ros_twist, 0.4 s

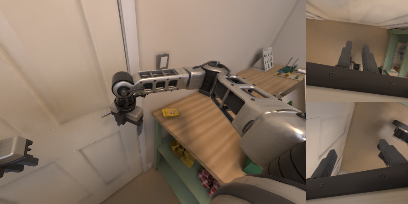R 420 -93 146, 12 1 -99, -79 -60 -11, 90. L 416 219 160, 30 -1 -95, 0 -100 1, 22. Base. Head -29 35. Camera 117 -42 484, 71 -39 -58, -48 -88 0

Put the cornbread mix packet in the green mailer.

right_twist: {linear: {x: 0.029, y: -0.105, z: -0.017}, angular: {x: 0.19, y: 0.05, z: -1.34}}
right_gripper: {position: 0.093}
left_twist: {linear: {x: 0.000, y: 0.000, z: 0.000}, angular: {x: 0.00, y: 0.00, z: 0.00}}
left_gripper: {position: 0.022}
cmd_vel: {linear: {x: 0.000, y: 0.000}, angular: {z: 0.000}}
head: {pan: 0.00, tilt: 0.00}
